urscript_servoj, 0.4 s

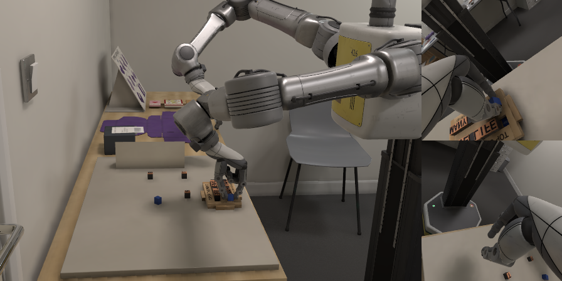R joints 99 72 -125 103 -33 62 59, 464 -252 158, 0 0 -100, -71 71 0, 9, tips 16 33 134, 17 69 136, 7 48 80, -11 44 71. L joints 78 37 -86 108 117 -81 -101, 448 60 50, 0 0 -100, 100 -1 0, 3, tips 16 -37 135, 17 -65 136, 7 -48 73, -11 -45 65. Torso joints 717. Base. Camera 646 1223 577, -11 -95 -31, -99 11 3
servoj([1.7285, 1.2514, -2.1824, 1.8002, -0.5846, 1.0864, 1.0327]) # right
rq_move(232) # right
set_thumb([0.016, 0.033, 0.134]) # right
set_index([0.017, 0.069, 0.136]) # right
set_middle([0.007, 0.048, 0.080]) # right
set_ring([-0.011, 0.044, 0.071]) # right
servoj([1.3537, 0.6409, -1.4938, 1.8803, 2.0425, -1.4149, -1.7578]) # left
rq_move(247) # left
set_thumb([0.016, -0.037, 0.135]) # left
set_index([0.017, -0.065, 0.136]) # left
set_middle([0.007, -0.048, 0.073]) # left
set_ring([-0.011, -0.045, 0.065]) # left
set_torso([0.717])
set_base([0.000, 0.000, 0.0000])

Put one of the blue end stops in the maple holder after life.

servoj([1.7276, 1.2517, -2.1826, 1.8008, -0.5852, 1.0852, 1.0321]) # right
set_thumb([0.016, 0.032, 0.134]) # right
set_index([0.016, 0.068, 0.136]) # right
servoj([1.3793, 0.6530, -1.4876, 1.8965, 2.0698, -1.4179, -1.7485]) # left
rq_move(255) # left
set_thumb([0.015, -0.041, 0.133]) # left
set_index([0.017, -0.061, 0.134]) # left
set_middle([0.007, -0.048, 0.074]) # left
set_base([0.000, 0.000, 0.0002])
